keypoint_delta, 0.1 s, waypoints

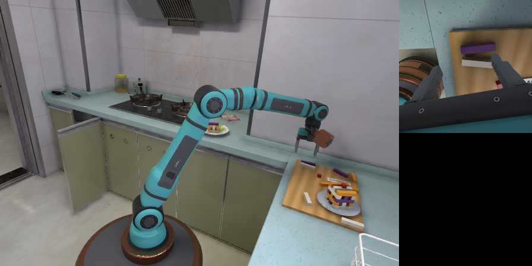R 586 562 1139, -1 100 0, 96 1 -29, 83. Base. Camera 1030, 2 39 92, 100 -6 0

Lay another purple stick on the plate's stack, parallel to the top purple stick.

R526509497504501510497500489 B500500500
